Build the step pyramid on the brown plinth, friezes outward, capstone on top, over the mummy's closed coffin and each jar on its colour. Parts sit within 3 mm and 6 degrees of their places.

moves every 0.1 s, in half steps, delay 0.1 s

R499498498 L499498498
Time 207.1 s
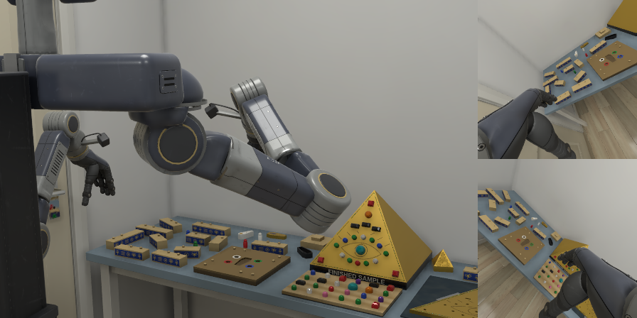C511 R513576579500600500536500593096t515488623i521606624m504606625r487607622l472604602e536569499 L405595620500600500464500407096t515512623i521394624m504394625r487393622l472396602e379603550

R497504499 L499504498
R497518499e498520501 L499518498e500518500
R499534498e500536500 L497536499e500536500
R499546498e499546498 L497546499e499544498
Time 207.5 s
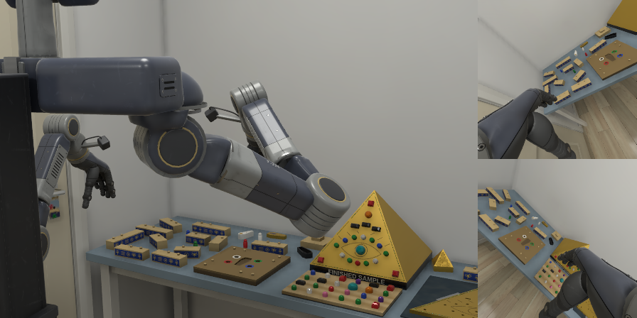C511 R513579579500600500536500593096t515488623i521606624m504606625r487607622l472604602e536571499 L405598619500600500464500407096t515512623i521394624m504394625r487393622l472396602e379605550

R499546498e499544498 L499546498e499542496
R497542497e500542500 L499542498e499540498
R497532497e501536504 L497534499e501538504
R499518498e503524508 L497520499e504528511
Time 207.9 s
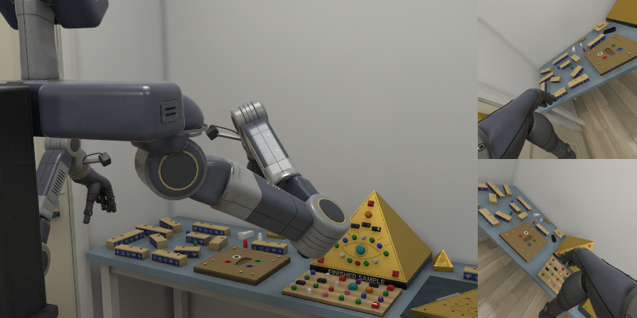C511 R513589579500600500536500593096t515488623i521606624m504606625r487607622l472604602e536581498 L405608620500600500464500407096t515512623i521394624m504394625r487393622l472396602e379614549

hold
hold
hold
L499500496
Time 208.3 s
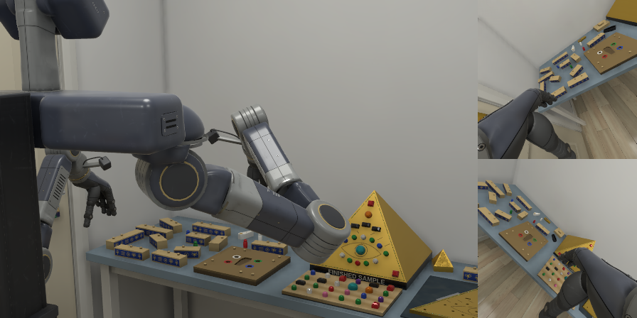C511 R513590579500600500536500593096t515488623i521606624m504606625r487607622l472604602e536584499 L405610620500600500464500407096t515512623i521394624m504394625r487393622l472396602e380618550

hold
B502500500
R497500499 B507499501
B514497501
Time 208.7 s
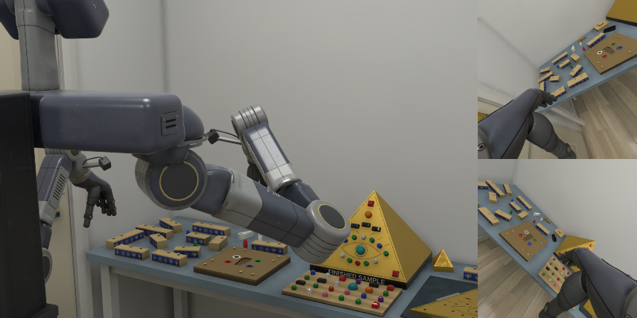C511 R513590580500600500536500593096t515488623i521606624m504606625r487607622l472604602e536584499 L406610620500600500464500407096t515512623i521394624m504394625r487393622l472396602e380618550

B521495502
B528494502
B535493503
B541492504
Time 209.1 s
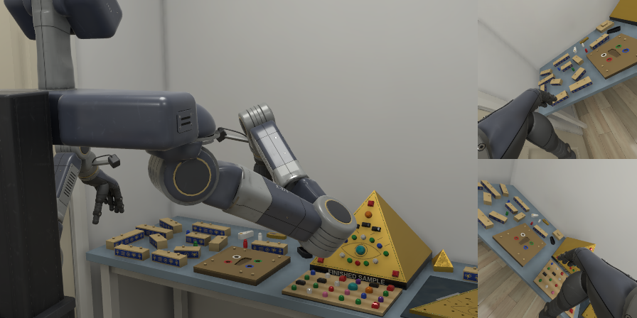C511 R518591589500600500535500594096t515488623i521606624m504606625r487607622l472604602e541584507 L410610629500600500465500406096t515512623i521394624m504394625r487393622l472396602e384618558

B546491504
B549491504
B552490504
B555489505
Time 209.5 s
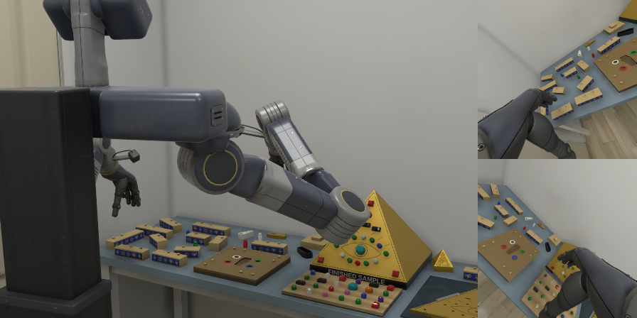C511 R528591609500600500534500594096t515488623i521606624m504606625r487607622l472604602e551584526 L420610647500600500466500406096t515512623i521394624m504394625r487393622l472396602e394618575

B557489505
B557489505
B556489505
B555489505
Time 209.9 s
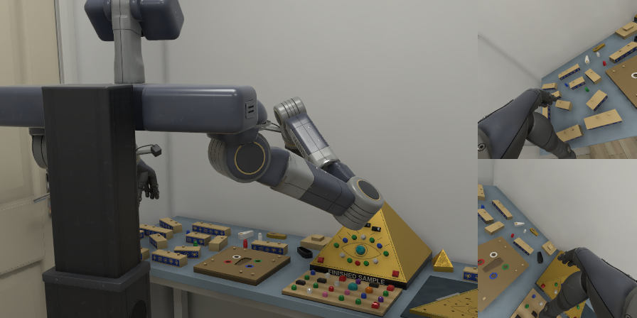C511 R540591632500600500533500595096t515488623i521606624m504606625r487607622l472604602e564584549 L431610669500600500468500405096t515512623i521394624m504394625r487393622l472396602e406618596

B553490505
B549491504
B544491504
B540492503
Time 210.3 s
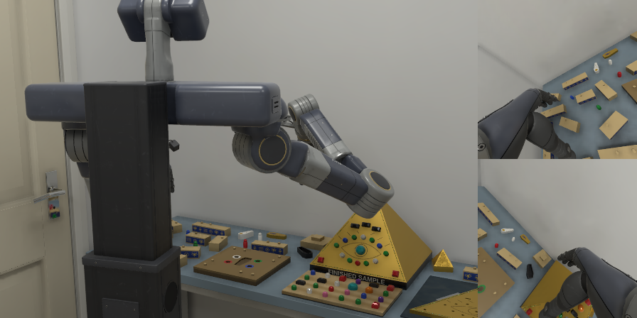C511 R550591654500600500531500595096t515488623i521606624m504606625r487607622l472604602e575584572 L440610689500600500469500405096t515512623i521394624m504394625r487393622l472396602e416618616

B534493503
B528495502
B521496502
B514497501
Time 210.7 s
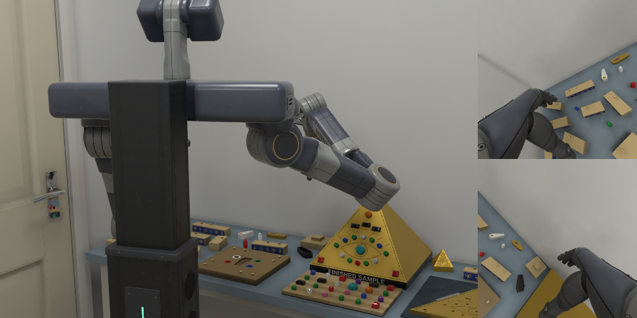C511 R556591667500600500531500595096t515488623i521606624m504606625r487607622l472604602e583584587 L446610701500600500470500405096t515512623i521394624m504394625r487393622l472396602e423618629

B506498501
hold
hold
hold
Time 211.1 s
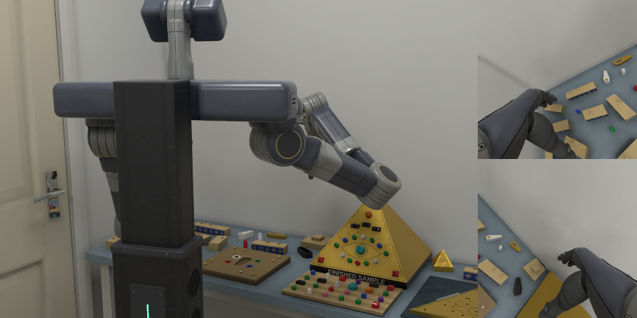C511 R557591669500600500530500595096t515488623i521606624m504606625r487607622l472604602e585584590 L447610703500600500470500405096t515512623i521394624m504394625r487393622l472396602e425618632

hold
hold
hold
hold
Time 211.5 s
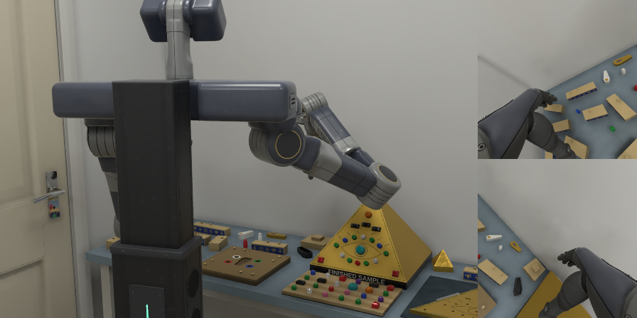C511 R557591669500600500530500595096t515488623i521606624m504606625r487607622l472604602e585584590 L447610703500600500470500405096t515512623i521394624m504394625r487393622l472396602e425618632

hold
hold
hold
hold
Ri501500500r500487501l500497502
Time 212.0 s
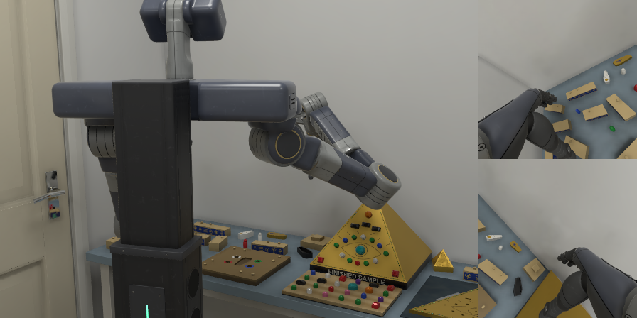C511 R557591669500600500530500595096t515488623i521606624m504606625r487607622l472604602e585584590 L447610703500600500470500405096t515512623i521394624m504394625r487393622l472396602e425618632

Ri502500500m501500500r500460494l502476507
Ri502500500m502500500r502440468l506444494
Rm502500500r503452451l507441464
Rr502478455l504465454
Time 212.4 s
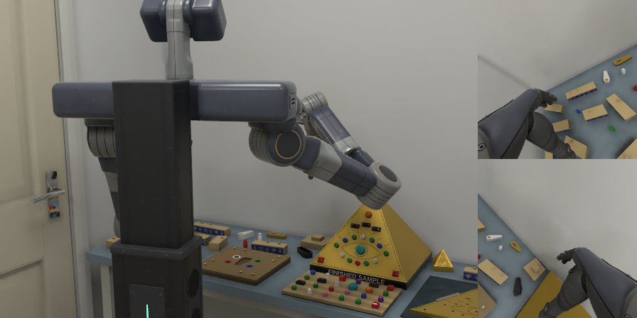C511 R557591669500600500530500595096t515488623i523605624m505606625r488550601l476558604e585584590 L447610703500600500470500405096t515512623i521394624m504394625r487393622l472396602e425618632

Rr501496477l501494469
Rl500501487
Rt500501501i500497501m500498500r500501497
R501510502t500510501i500487501m500490500
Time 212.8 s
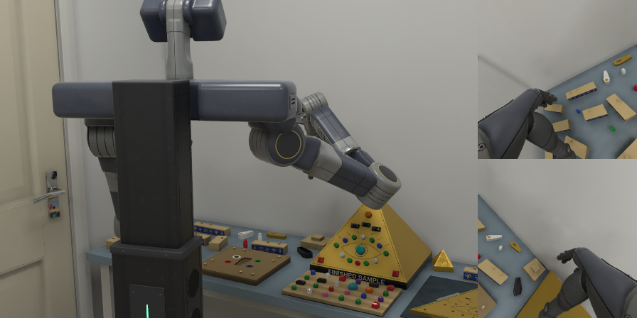C511 R557591669500600500530500595096t515488623i523605624m506606625r490540567l478539561e585584590 L447610703500600500470500405096t515512623i521394624m504394625r487393622l472396602e425618632

R503528509t500513501i500486501m500488500r500500499
R512552528500502500500t500515501i501489500m500488500
R523574549500506500500t500513500i501490500m500488500
R526592563500516500500t500513500i500489500m500488500e479528512
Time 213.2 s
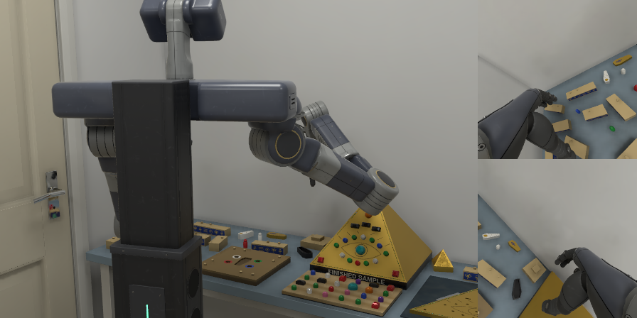C511 R559599674499600500531500595073t515503624i524590626m506592625r490540566l479539560e583587589 L447610703500600500470500405096t515512623i521394624m504394625r487393622l472396602e425618632

R523602568502526499500t500511500i500489500m500488500e474526522
R511604551502538499500t500504500i500499500m500498500l500501499
R494602525501552497500t500499500i500499500m500499500
R472594493501564497500t500499500i500498500m500499500
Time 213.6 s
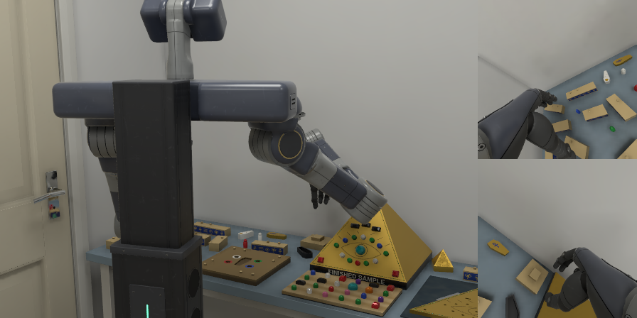C511 R563622686499600499553501585052t515514624i524580626m506582625r490540566l478539560e577594593 L447610703500600500470500405096t515512623i521394624m504394625r487393622l472396602e425618632

R454584463502572499500t500512499i499492499m500492499r500500498l501500499e444546517
R448568448502570499500t500504500i500497500m500495500r500500501l501500500e447540512
R451554443501562497500t500509499i500495499m500495499r500500499e450536509
R464540455499544498500t500497500i500502500m500501500r500500501
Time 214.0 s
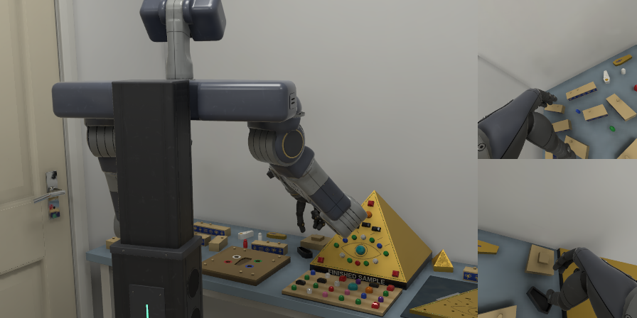C511 R554639679500600500587500548041t515520624i523575625m506576625r490540566l479539559e566604596 L447610703500600500470500405096t515512623i521394624m504394625r487393622l472396602e425618632

R481528475500522500500i500502500
R492516488500508500500
R496508495
R499502498498500501500
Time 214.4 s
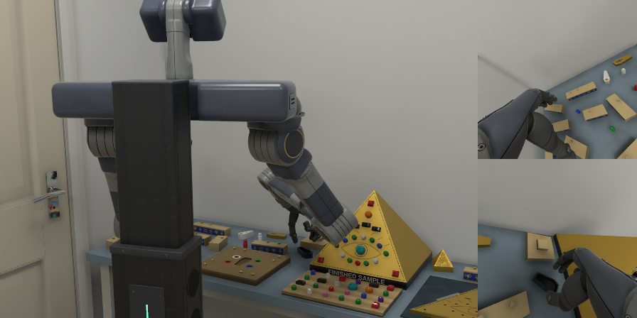C511 R550645674500600501594499534044t515518624i524576625m506577625r490540566l479539559e560608596 L447610703500600500470500405096t515512623i521394624m504394625r487393622l472396602e425618632

hold
hold
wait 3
R499498496
hold
